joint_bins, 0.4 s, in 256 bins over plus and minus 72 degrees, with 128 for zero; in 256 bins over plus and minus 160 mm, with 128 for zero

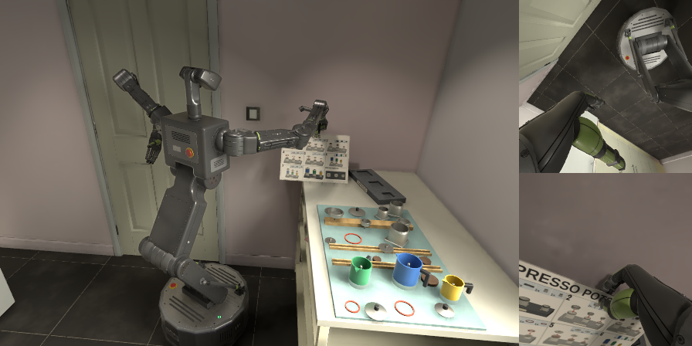R joints 88 35 -64 50 75 -71 -5, 687 -300 242, 0 0 -100, 96 29 1, 1, tips 15 43 123, 23 58 126, 7 62 125, -10 43 56, -22 41 51. L joints 17 134 -61 138 116 -71 31, 26 380 161, -88 -37 -30, -21 -25 94, 96, tips 15 12 123, 21 -106 124, 4 -106 125, -13 -107 122, -28 -104 102. Torso joints 455. Base. Camera -904 -1009 785, 74 52 -42, 58 -81 2

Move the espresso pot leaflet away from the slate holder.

128 128 128 128 128 128 128 125 128 107 129 128 143 127 128 142 128 128 127 133 128 127 131 128 128 128 128 128 128 128 255 128 128 128 128 128 128 128 128 128 128 128 128 128 128 128 128 128 128 128
